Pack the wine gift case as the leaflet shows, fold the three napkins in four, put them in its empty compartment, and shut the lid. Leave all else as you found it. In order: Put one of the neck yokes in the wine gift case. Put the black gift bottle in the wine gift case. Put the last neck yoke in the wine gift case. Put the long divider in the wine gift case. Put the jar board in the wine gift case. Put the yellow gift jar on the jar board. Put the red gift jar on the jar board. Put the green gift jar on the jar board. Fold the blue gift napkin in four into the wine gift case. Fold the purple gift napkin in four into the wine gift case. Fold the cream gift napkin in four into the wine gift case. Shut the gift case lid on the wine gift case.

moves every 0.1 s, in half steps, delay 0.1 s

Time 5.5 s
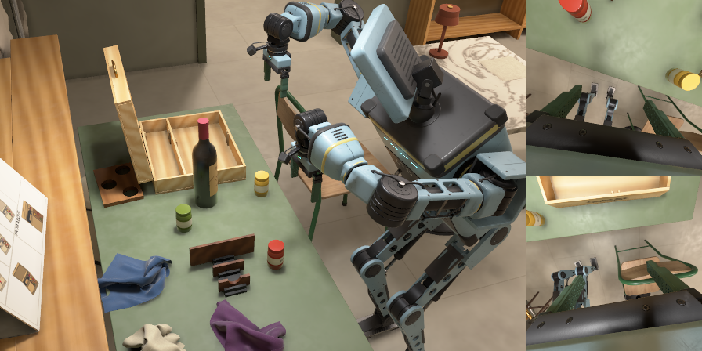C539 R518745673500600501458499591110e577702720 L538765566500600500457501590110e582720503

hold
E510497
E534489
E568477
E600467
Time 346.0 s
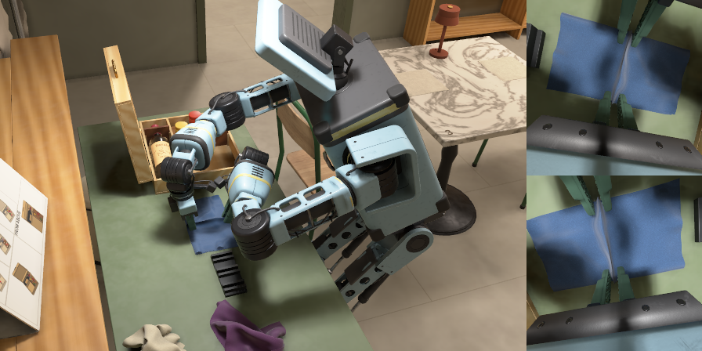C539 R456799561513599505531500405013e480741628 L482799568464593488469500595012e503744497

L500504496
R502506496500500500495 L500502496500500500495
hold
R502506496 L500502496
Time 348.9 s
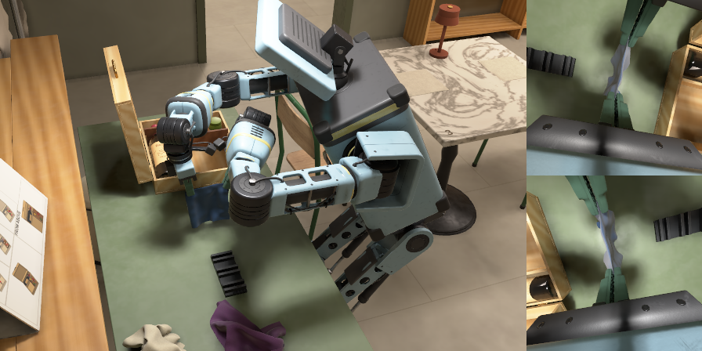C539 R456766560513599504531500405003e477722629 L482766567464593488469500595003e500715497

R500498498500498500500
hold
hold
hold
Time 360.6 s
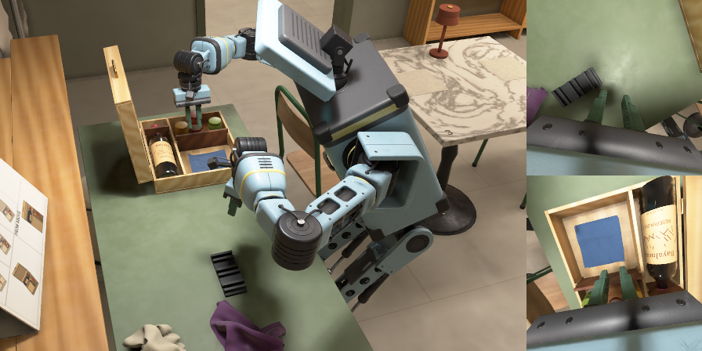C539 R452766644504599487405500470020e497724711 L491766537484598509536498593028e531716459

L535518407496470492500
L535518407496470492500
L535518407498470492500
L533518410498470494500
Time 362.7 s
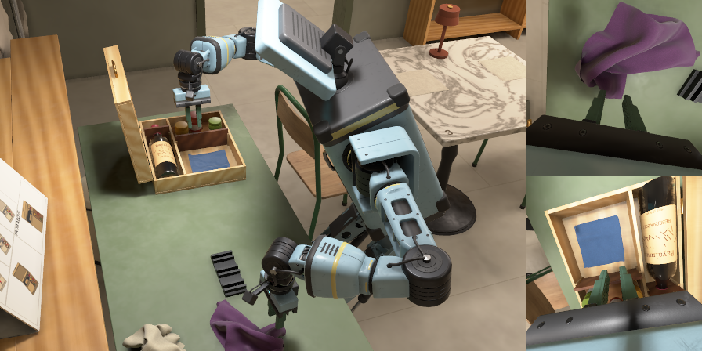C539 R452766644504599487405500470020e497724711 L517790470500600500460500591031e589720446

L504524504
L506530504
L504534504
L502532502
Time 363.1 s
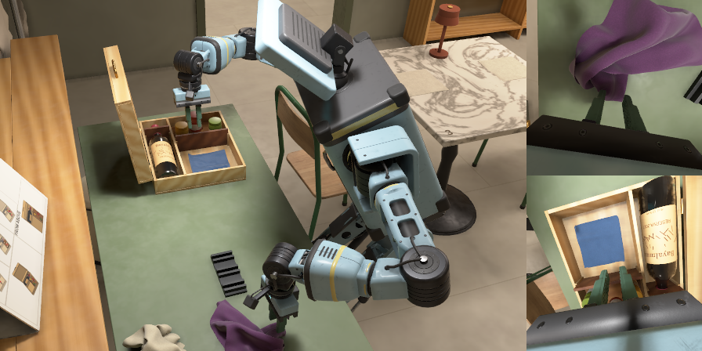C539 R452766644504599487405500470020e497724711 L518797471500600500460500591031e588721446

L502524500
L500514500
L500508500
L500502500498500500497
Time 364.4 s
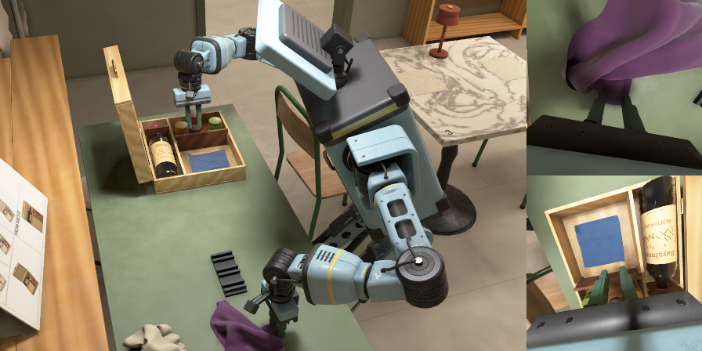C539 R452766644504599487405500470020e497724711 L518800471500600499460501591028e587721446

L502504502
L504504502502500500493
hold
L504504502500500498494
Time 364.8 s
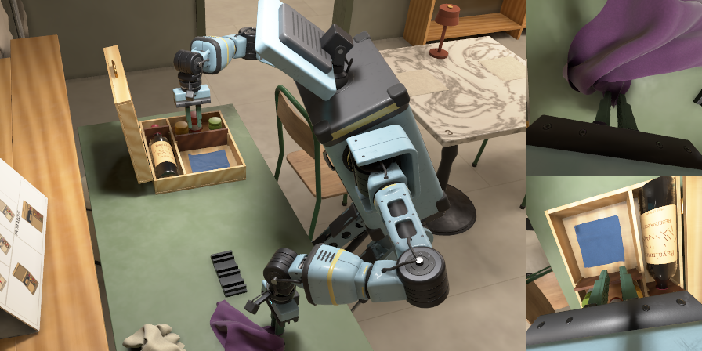C539 R452767644504599487405500470020e497724711 L519800471499600500460500591011e588721446

L504504502500500498494
L504504502
hold
L504504502
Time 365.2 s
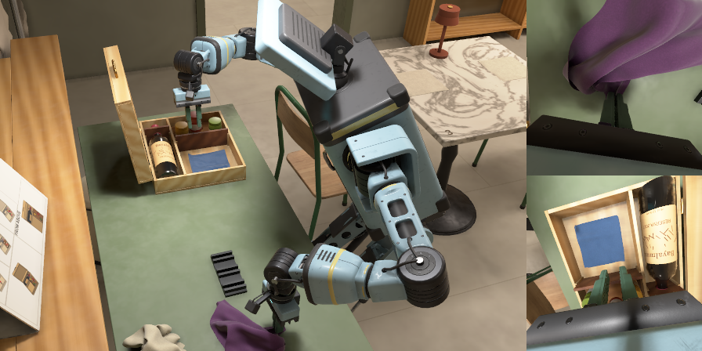C539 R452767644504599487405500470020e497724711 L519800472500600500460500591002e588721446

hold
hold
hold
R502494492496500498500 L500486500
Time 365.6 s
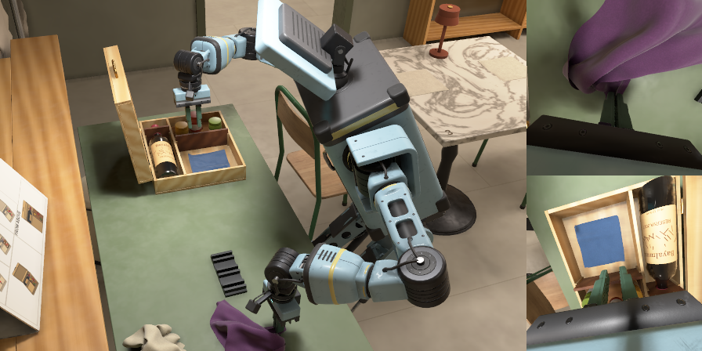C539 R452766644504599487405500470020e497724711 L519800472500600500460500592002e588721446

R504486482490500498503 L500466502
R508478474486502496500 L496444500
R510474470482502494500 L496428500
R509470464480502494500 L494420500
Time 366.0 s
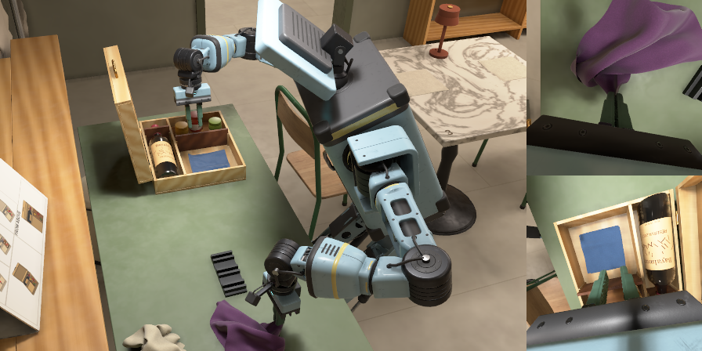C539 R453762639507597477404500471023e497724711 L519789472500600500459500591002e590720446

R509470462480502494504 L494418502
R509470462480502494500 L492416502
R509472460480502492503 L490418504500502500500
R509474458480502492500 L484418506498512504500
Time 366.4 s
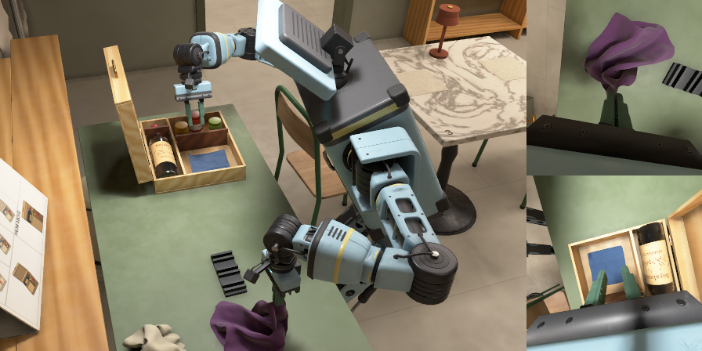C539 R455755630511592462404500473030e496724710 L517770472500600500460500592002e590718446

R509478456478502494500 L480418508496522508500
R507482458478502494500 L478418510496528508500
R507488464480504494500 L476422510496530508500
R506490466478506496500 L474420512496530510500
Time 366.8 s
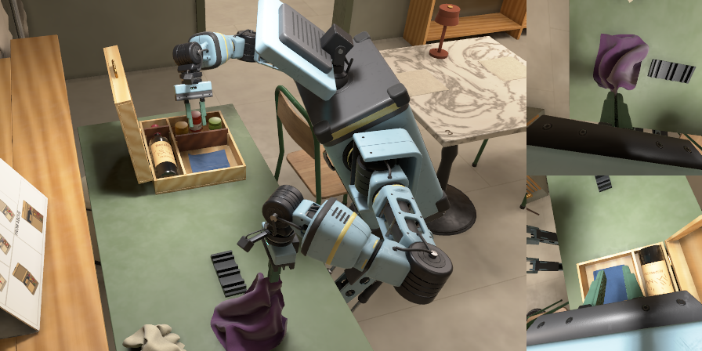C539 R457752621514584448403500475030e495726709 L512752474493600498479501598002e584717446

R506492470478506498500 L474422514496530510500
R506494470480504496500 L472422514494530510500
R506494468480504496500 L472424516494528510500e454484503
R506496468478504496500 L470432524496528510500e452480505
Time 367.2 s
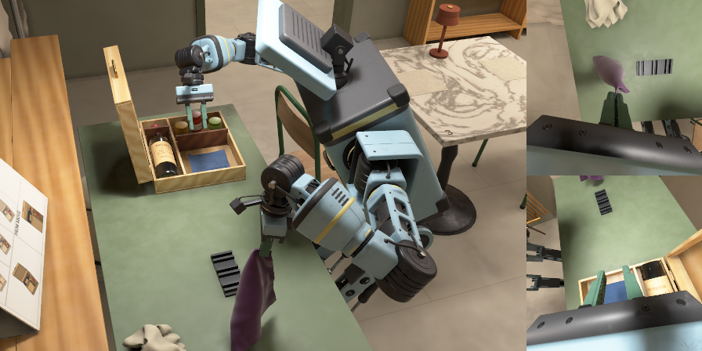C539 R458750614513575435402498478030e496729709 L506734478484599496501504600002e575715445

R506496468478504496500 L468440534496530510500e450480505
R506496466480506496500 L467446544494530508500e440480507
R505494464480506496500 L463452551494528506500e434476511
R506496466478504496500 L461462559494528506500
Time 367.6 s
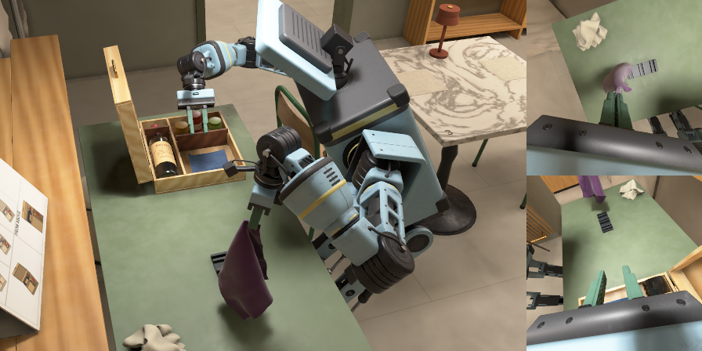C539 R460749607512563423402498482030e497733709 L499722487477597497523508597002e562710447

R506498466478504496500 L459468567496528506500
R506498466480506496500 L459470569496528506500e440464523
R506496466480506496500 L459470571494528506500e450452525
R506496468478506496500 L461470571494528506500e452452529
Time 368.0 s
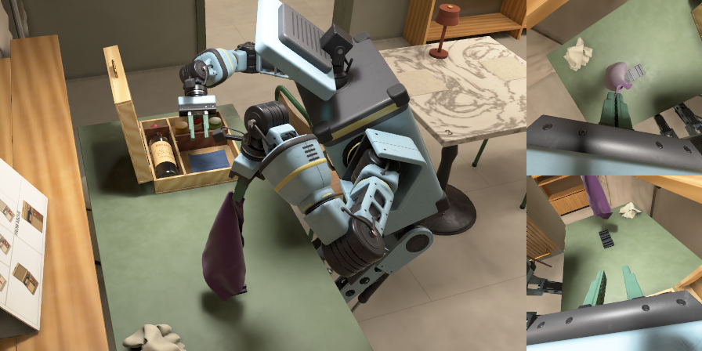C539 R461748599511550414401498486030e497737709 L490715502473596498543514589002e548702452

R504498468478504496500 L459470571496530508500e452456533
R506496468480504496500 L459472571496528508500e450464535
R506494466480506496500 L459472571496528506500e447468539
R506498466478506496500 L459470571496528506500
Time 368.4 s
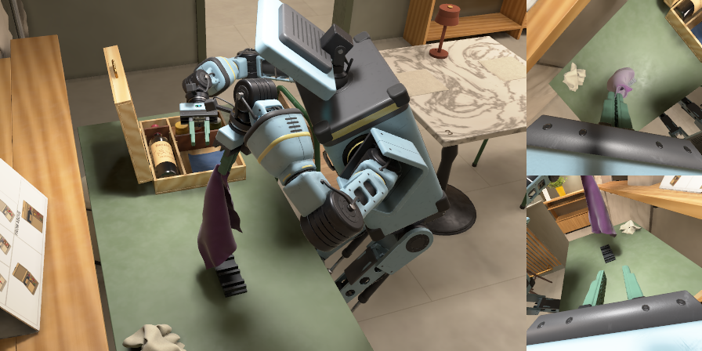C539 R462747592509535407401499490030e498743707 L481709518468595502561519577002e537693460

R504496468478506496500 L461470569496528506500
R504496472482504498500 L465474563496526506500
R504496476486504498503 L471480552496520506500
R504498482488502498500 L479484538498514506500
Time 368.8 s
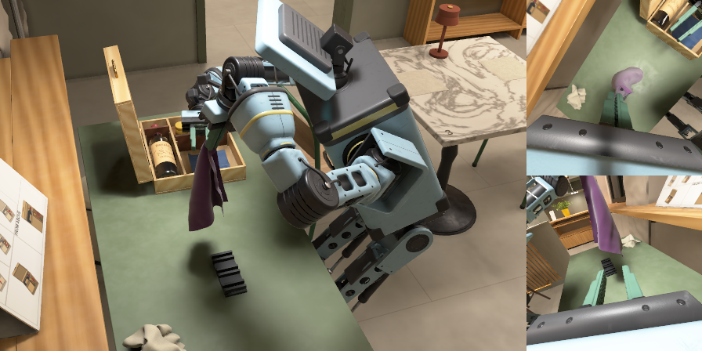C539 R463747585506522403400500493030e498749704 L474703531465594505573524564002e526689470

R502498488490502498500 L484488526498512504500
R500500494 L492494514
hold
hold
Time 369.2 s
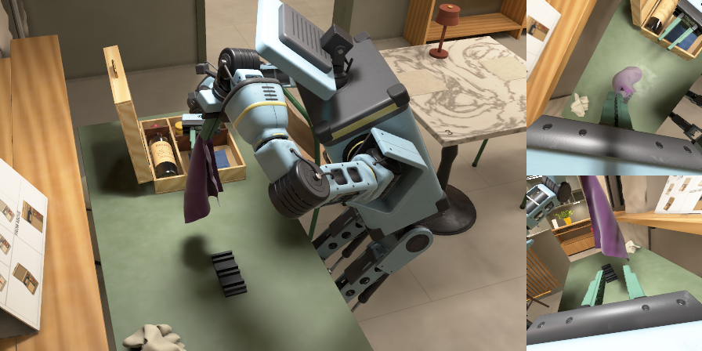C539 R463747584506517402400500494033e498751703 L471701535464593506576526559002e524688473

hold
hold
hold
hold
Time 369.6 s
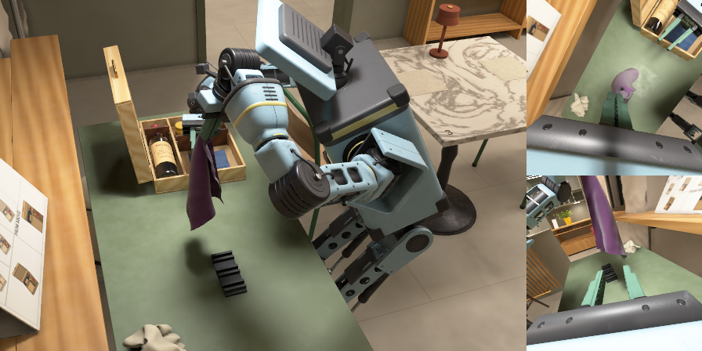C539 R463747584506517402400500494033e498751703 L472701535464593506576526560002e524688473

hold
hold
hold
hold
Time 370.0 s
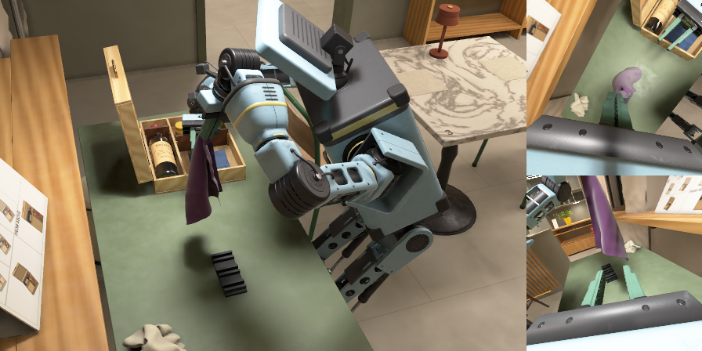C539 R463747584506517402400500494033e498751703 L472702535464593506576526560002e524688473

hold
hold
hold
hold
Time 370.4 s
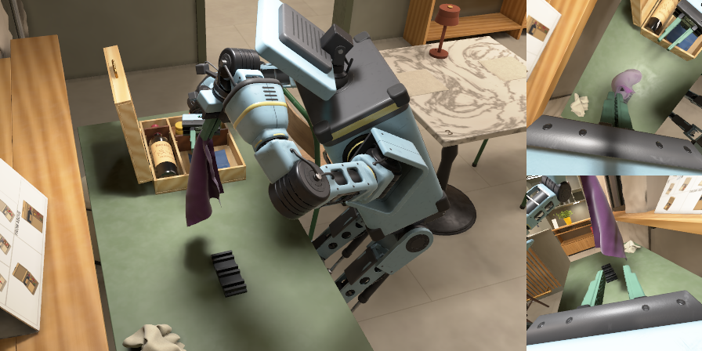C539 R463747584506517402400500494033e498751703 L472702535464593506576526560002e524688472

hold
hold
hold
hold
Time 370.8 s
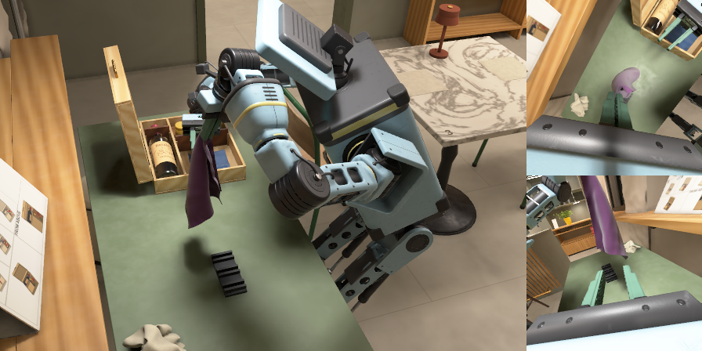C539 R463747584506517402400500494033e498751703 L472702535464593506576526560002e524688472

hold
hold
hold
hold
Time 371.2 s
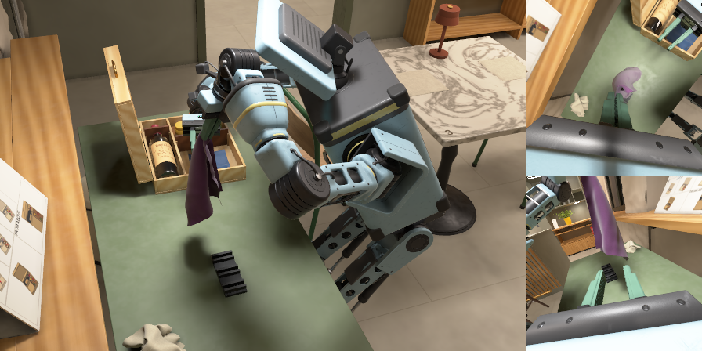C539 R463747584506517402400500494033e498751703 L472702535464593506576526560002e524688472

hold
hold
hold
hold
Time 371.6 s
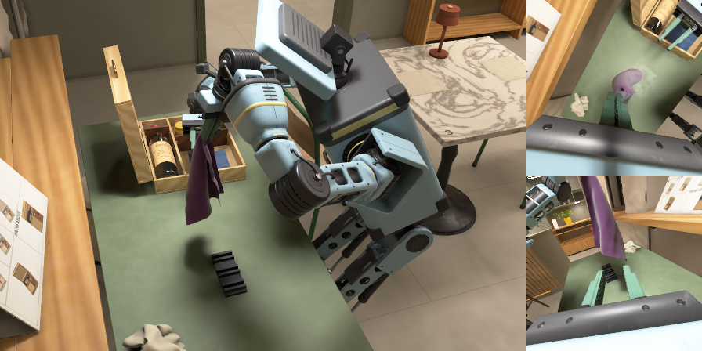C539 R463747584506517402400500494033e498751703 L472702535464593506576526560002e524688473

hold
hold
hold
hold
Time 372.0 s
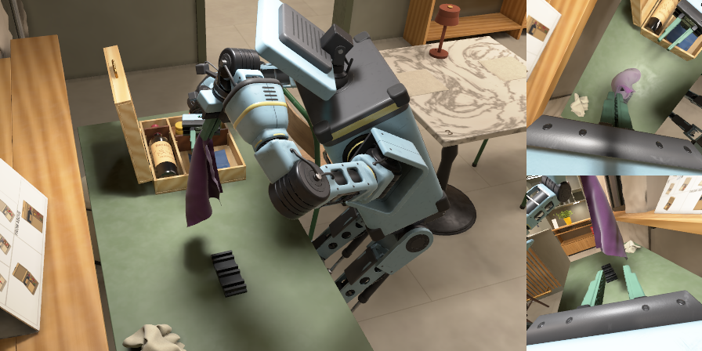C539 R463747584506517402400500494033e498751703 L472702535464593506576526560002e524688473

hold
hold
hold
hold
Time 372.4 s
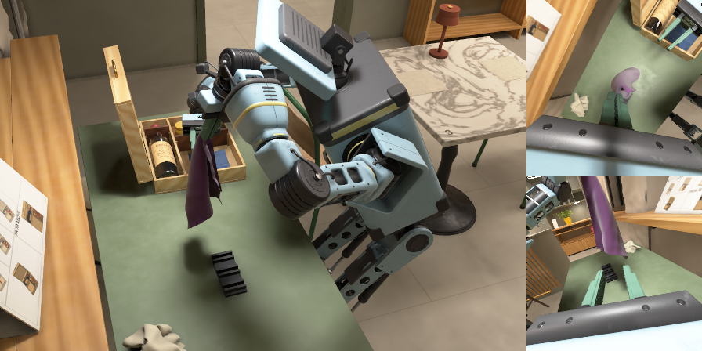C539 R463747584506517402400500494033e498751703 L472702535464593506576526560002e524688473

hold
hold
hold
hold
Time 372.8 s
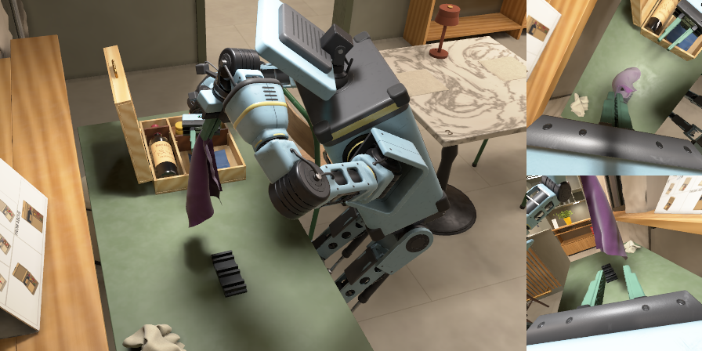C539 R463747584506517402400500494033e498751703 L472702535464593506576526560002e524688473

hold
hold
hold
hold
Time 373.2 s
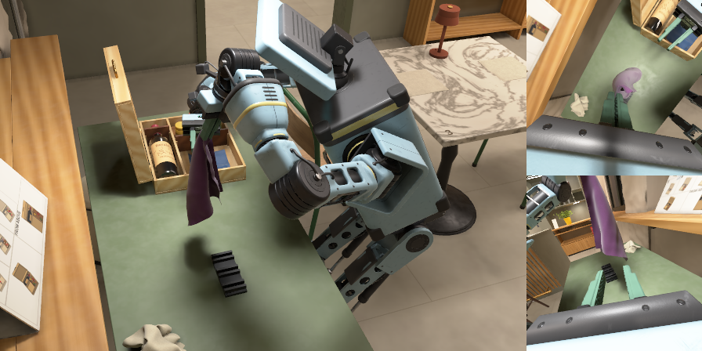C539 R463747584506517402400500494033e498751703 L472702535464593506576526560002e524688473

hold
hold
hold
hold
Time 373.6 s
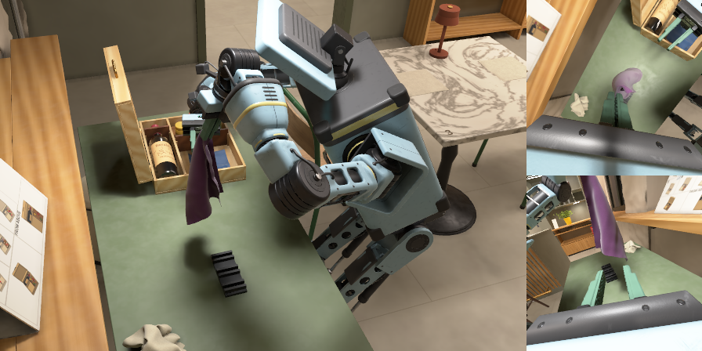C539 R463747584506517402400500494033e498751703 L472702535464593506576526560002e524688473

hold
hold
hold
hold
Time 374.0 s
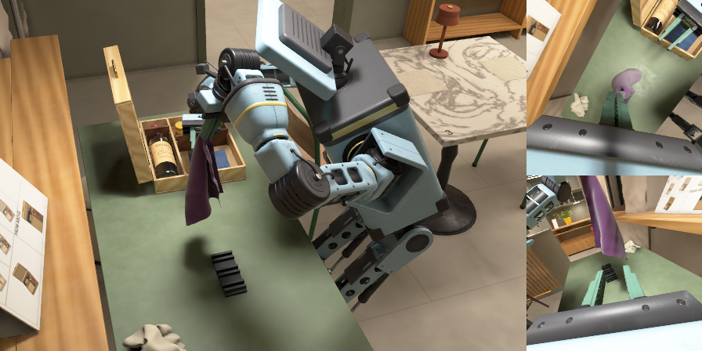C539 R463747584506517402400500494033e498751703 L472702535464593506576526560002e524688473

hold
hold
hold
hold
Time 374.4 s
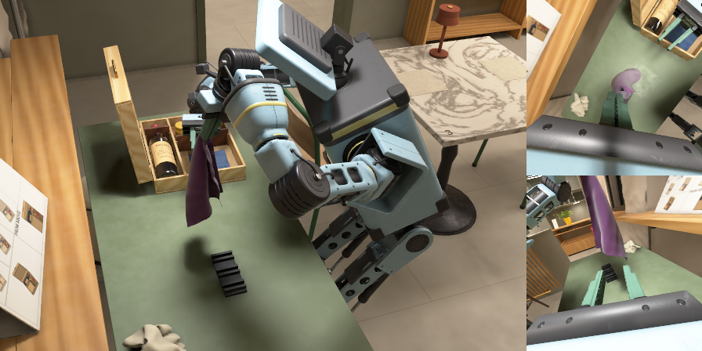C539 R463747584506517402400500494033e498751703 L472702535464593506576526560002e524688473

hold
hold
hold
hold
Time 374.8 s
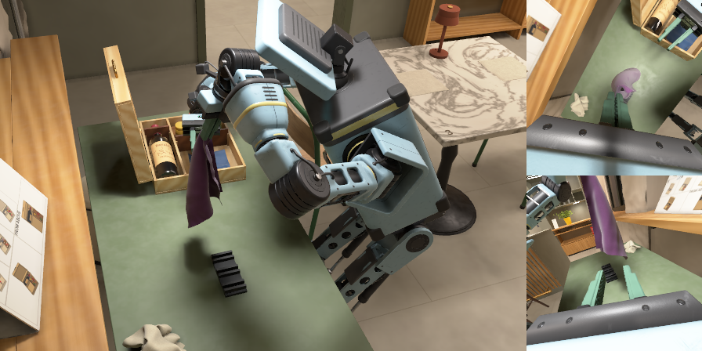C539 R463747584506517402400500494033e498751703 L472702535464593506576526560002e524688473

hold
R500498496 L500500500500494500500
R500498492 L498500500500486500500
R502498488 L498498500500480500500
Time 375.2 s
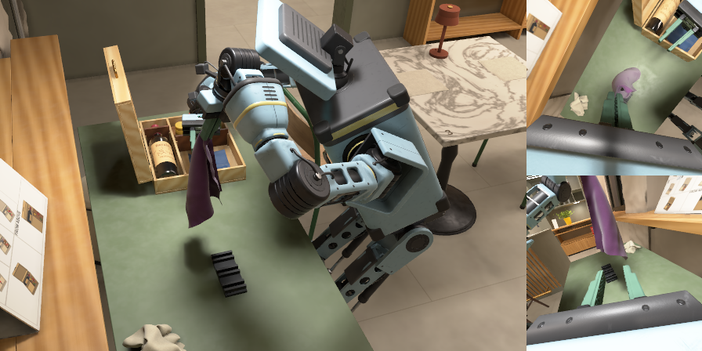C539 R463746583506517402400500494033e498751703 L471702535464593504573526563002e524687473

R502498486 L498498500500476500500
R500496484 L498498502500472500500
R498496482498500500500 L498498502500470500500e498480514
R500496482 L498498502500470500500
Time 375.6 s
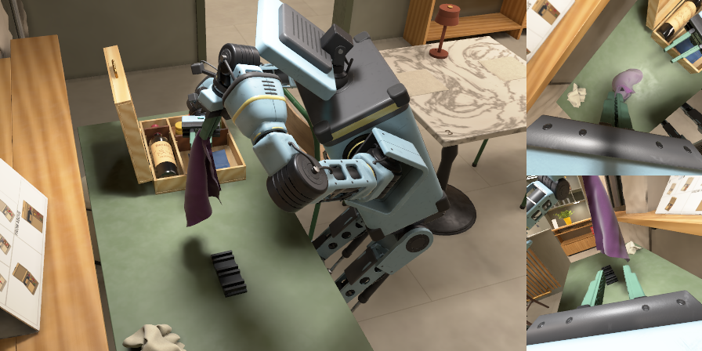C539 R463746579506517402400500494033e496751700 L471701535463593496558526577002e523684476

R502496482 L498498500500472500500
R500496484 L500498500500472500500
R500498484 L500498502500470500500
R500496482 L498498502500470500500
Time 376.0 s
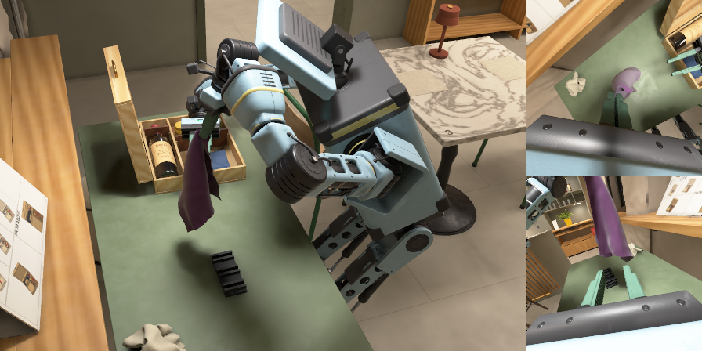C539 R463745575506517402400500494033e494751698 L471701536465593488540526588002e522681479

R500496482 L498498502500470500500
R500496482 L500498500500470500500e498484516
R500496482498500500500 L500498502500472500500e506476516
R500496482 L500498502500472500500e508470518
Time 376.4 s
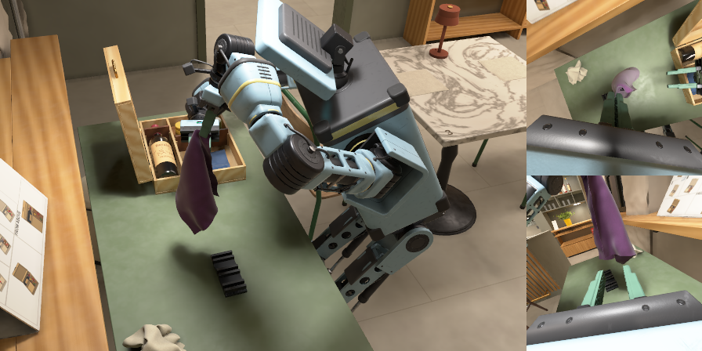C539 R463744571506516401400500494033e491750694 L470700536469593481519526595002e521677483

R500496484500500500497 L500498502500470500500
R500496484500500500497 L500498502500470500500
R500500482500500500497 L500500502500470500500
R500496482 L500498502500470500500
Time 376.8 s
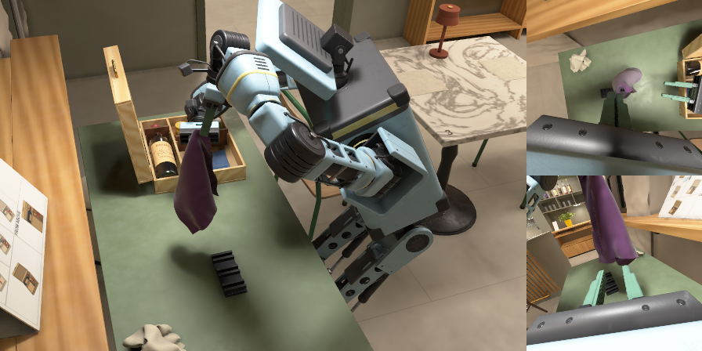C539 R463743567506516401400500494030e489750691 L470700536474593474497526596002e521674487

R502494482498500500500 L500498502500472500500e498488518
R502496482 L500498502500472500500
R500498484 L500498502500470500500
R500496484 L500498502500470500500
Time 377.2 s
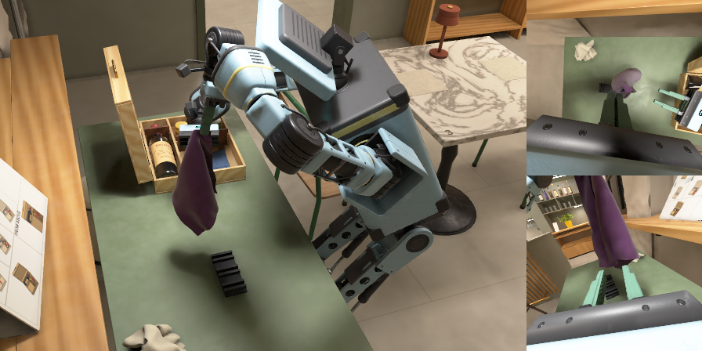C539 R463742564506515401400500494030e487750688 L471700537480593469475526593002e520672491

R500496482 L500500502500470500500e498488518
R500496482 L500498502500470500500
R500496482 L502498504500472500500e504482520
R500498484 L502500504500476500500
